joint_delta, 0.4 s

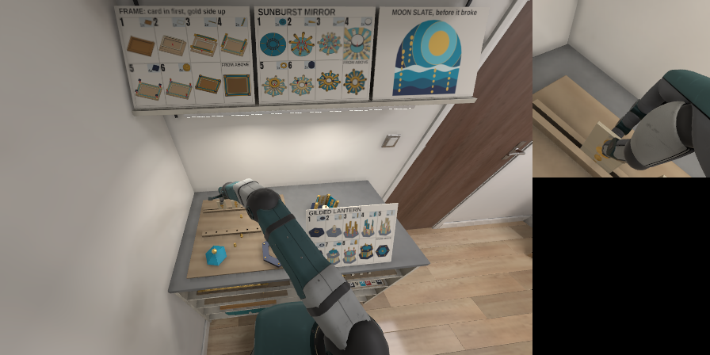R joints -33 70 60 11 23, 676 437 913, -7 23 -97, 96 27 0, 0, tips 15 40 124, 16 55 125, 6 44 71. Torso joints 748. Base. Camera 23 174 1706, 74 1 -68, 1 -100 0

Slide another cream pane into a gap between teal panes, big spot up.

R500495503502500500t500508498i501493498m500500495 B500500500
